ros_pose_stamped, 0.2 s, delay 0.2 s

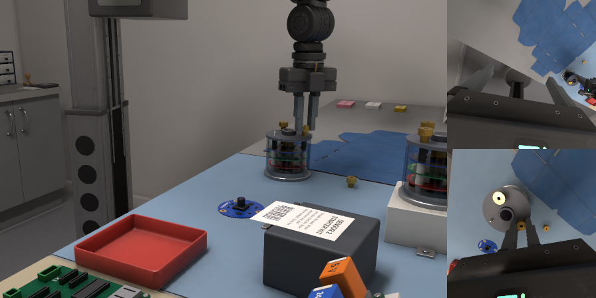R 523 -345 938, 0 0 -100, 90 43 0, 18. L 626 90 1248, 0 0 -100, 0 -100 0, 110. Base. Camera 515 -1281 1130, -17 95 -26, 98 18 1
right_pose: {position: {x: 0.5230, y: -0.3451, z: 0.9381}, orientation: {x: -0.532, y: -0.847, z: 0.000, w: 0.001}}
right_gripper: {position: 0.0178}
left_pose: {position: {x: 0.6263, y: 0.0904, z: 1.2483}, orientation: {x: 1.000, y: 0.000, z: -0.001, w: 0.000}}
left_gripper: {position: 0.1100}
base: {forward: 0.0000, left: 0.0000, turn_left: 0.000}

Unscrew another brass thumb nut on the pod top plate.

right_pose: {position: {x: 0.5232, y: -0.3453, z: 0.9409}, orientation: {x: -0.587, y: -0.810, z: 0.000, w: 0.001}}
right_gripper: {position: 0.0328}
left_pose: {position: {x: 0.6262, y: 0.0905, z: 1.2483}, orientation: {x: 1.000, y: 0.000, z: -0.001, w: 0.000}}
